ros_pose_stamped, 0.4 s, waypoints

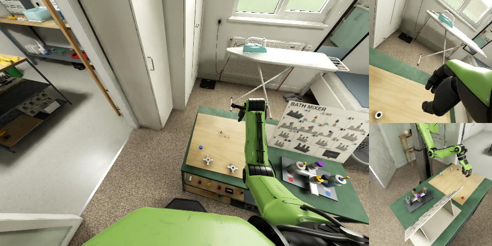R 627 -289 162, 0 0 -100, 92 -39 0, 26, tips 15 26 124, 24 67 126, 7 67 125, -10 40 66. Base. Camera 124 6 734, 60 5 -80, 9 -100 0
pose: {position: {x: 0.6272, y: -0.2886, z: 0.1619}, orientation: {x: -0.835, y: -0.550, z: 0.001, w: 0.001}}
gripper: {position: 0.0258}
thumb: {thumb_x: 0.0150, thumb_y: 0.0264, thumb_z: 0.1242}
index: {index_x: 0.0239, index_y: 0.0671, index_z: 0.1257}
middle: {middle_x: 0.0067, middle_y: 0.0673, middle_z: 0.1254}
ring: {ring_x: -0.0098, ring_y: 0.0401, ring_z: 0.0658}
base: {forward: 0.0000, left: 0.0000, turn_left: 0.000}

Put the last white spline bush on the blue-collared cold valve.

pose: {position: {x: 0.6103, y: -0.2079, z: 0.0487}, orientation: {x: -0.757, y: -0.654, z: 0.002, w: 0.000}}
gripper: {position: 0.0278}
thumb: {thumb_x: 0.0150, thumb_y: 0.0254, thumb_z: 0.1242}
index: {index_x: 0.0238, index_y: 0.0681, index_z: 0.1257}
middle: {middle_x: 0.0067, middle_y: 0.0683, middle_z: 0.1254}
ring: {ring_x: -0.0098, ring_y: 0.0401, ring_z: 0.0659}
